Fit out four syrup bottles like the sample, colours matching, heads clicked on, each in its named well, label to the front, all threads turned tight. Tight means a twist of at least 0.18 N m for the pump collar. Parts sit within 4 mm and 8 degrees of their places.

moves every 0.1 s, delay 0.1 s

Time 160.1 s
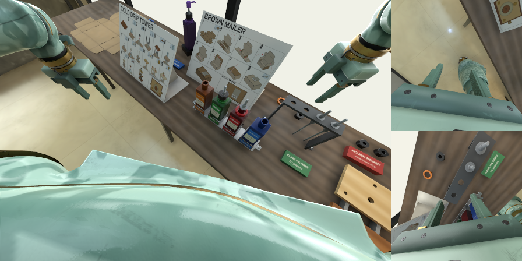C564 R598585327500600500500500400064e626522261 L413591328501600501600499500064e366534272

B499500508
B498501521
B497502535
B495503548
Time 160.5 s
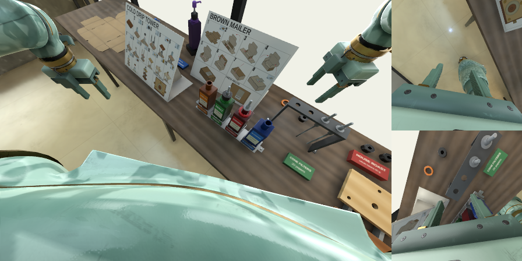C564 R598585327499600500500500400064e626522261 L413591328501600501600499500064e366534272

B494503558
B493504566
B493504569
B493503570
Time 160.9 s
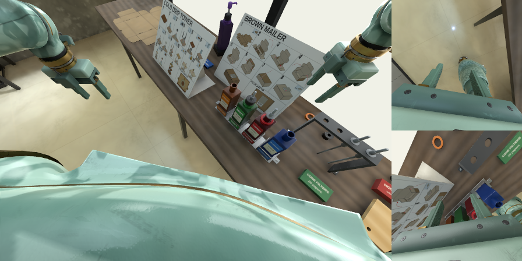C564 R598585327500600500500500400064e626522261 L413591328501600501600499500064e366534272

B493503568
B494503561
B495503552
B496503541
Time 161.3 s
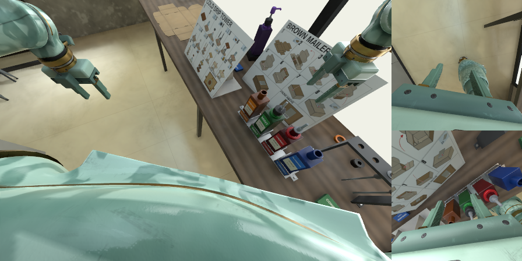C564 R598584327500600500500500400064e627522258 L413591328501600501600499500064e368534275

B497502527
B498500512
hold
hold
